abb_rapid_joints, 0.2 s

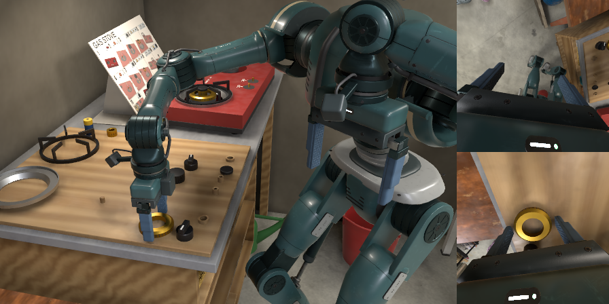R joints 77 19 -87 80 -101 87 97, 503 -59 26, -1 1 -100, -59 -80 0, 86. L joints 119 70 -89 127 -64 106 -107, 315 272 269, 0 0 -100, 22 -98 0, 110. Torso joints 347. Base. Camera 699 643 586, -41 -78 -48, -89 46 0
T_ROB_R: MoveAbsJ [76.9,19.2,-86.7,80.2,-101.5,86.7,97.3], vmax, fine, tool0;
T_ROB_R: g_MoveTo 85.6;
T_ROB_L: MoveAbsJ [119.4,69.7,-89.0,126.5,-64.0,106.2,-106.8], vmax, fine, tool0;
T_ROB_L: g_MoveTo 110.0;
Set_torso [346.9];
Set_base [0.0,0.0,0.0];

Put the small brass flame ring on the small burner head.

T_ROB_R: MoveAbsJ [77.0,19.2,-86.6,80.2,-101.4,86.8,97.3], vmax, fine, tool0;
T_ROB_R: g_MoveTo 46.9;
